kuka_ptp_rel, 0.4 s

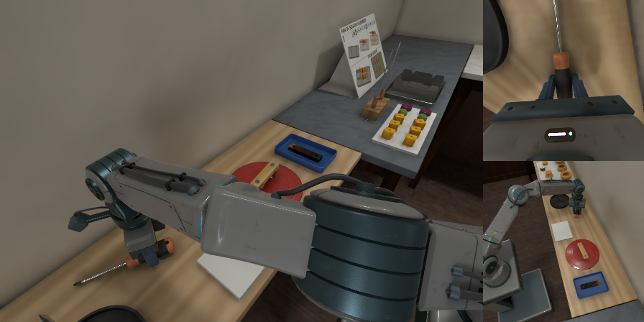R joints -46 67 -55 60 51 75 121, 677 256 15, 0 0 -100, 85 -53 0, 33. Torso joints 483. Base. Camera 340 392 507, 44 -64 -63, -83 -55 -2

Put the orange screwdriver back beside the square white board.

PTP_REL {A1 -1.27, A2 -4.84, A3 -1.45, A4 1.05, A5 -2.71, A6 3.69, A7 -10.04}
GRIP(22.9)
